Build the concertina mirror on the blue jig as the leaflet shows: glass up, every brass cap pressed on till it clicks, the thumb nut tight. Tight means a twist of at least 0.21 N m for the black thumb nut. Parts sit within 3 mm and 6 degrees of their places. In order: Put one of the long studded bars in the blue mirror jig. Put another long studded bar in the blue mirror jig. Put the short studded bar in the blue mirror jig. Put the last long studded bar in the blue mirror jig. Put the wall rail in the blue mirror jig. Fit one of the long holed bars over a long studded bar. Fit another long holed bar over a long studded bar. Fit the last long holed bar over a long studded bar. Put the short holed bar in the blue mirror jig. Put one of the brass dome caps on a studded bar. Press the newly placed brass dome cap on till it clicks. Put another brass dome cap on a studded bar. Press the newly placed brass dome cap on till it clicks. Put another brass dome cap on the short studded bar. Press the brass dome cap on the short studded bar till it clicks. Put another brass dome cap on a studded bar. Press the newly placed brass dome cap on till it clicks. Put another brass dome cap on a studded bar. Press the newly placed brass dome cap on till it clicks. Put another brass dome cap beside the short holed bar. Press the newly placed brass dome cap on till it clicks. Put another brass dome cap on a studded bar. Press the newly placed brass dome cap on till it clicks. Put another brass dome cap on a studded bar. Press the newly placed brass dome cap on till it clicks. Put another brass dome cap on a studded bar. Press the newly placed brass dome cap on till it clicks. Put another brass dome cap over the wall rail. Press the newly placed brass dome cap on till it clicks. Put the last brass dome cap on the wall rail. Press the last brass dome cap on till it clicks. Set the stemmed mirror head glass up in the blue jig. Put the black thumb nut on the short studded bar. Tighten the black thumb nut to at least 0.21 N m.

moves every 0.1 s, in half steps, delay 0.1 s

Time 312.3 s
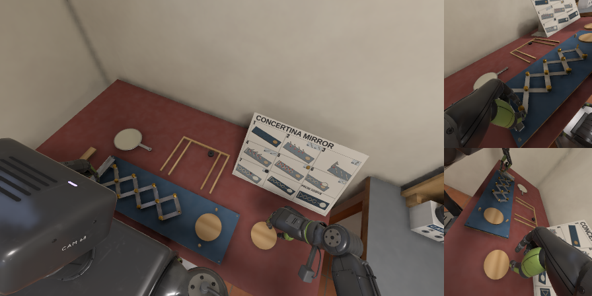C557 R553670284500600500429500570010t515529625i515564625m507543574r490540566l479539559e561609198 L386696332527594479432503427004t516467624i516441625m506455564r490458557l478459552e318607279

hold
hold
hold
L502500505
L504500506
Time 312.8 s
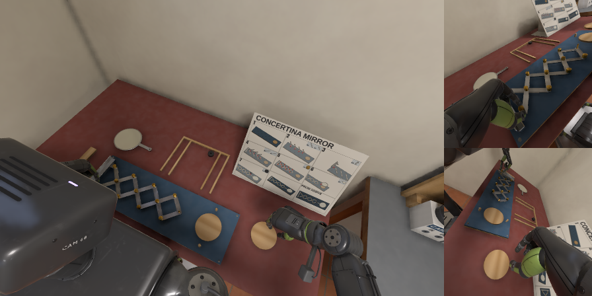C557 R553670284500600500428500570010t515529625i515564625m507543574r490540566l479539559e561609198 L386696332527594479432503427003t516467624i516441626m506456567r490458559l478459554e318607279

hold
hold
hold
L501502498
L503506497
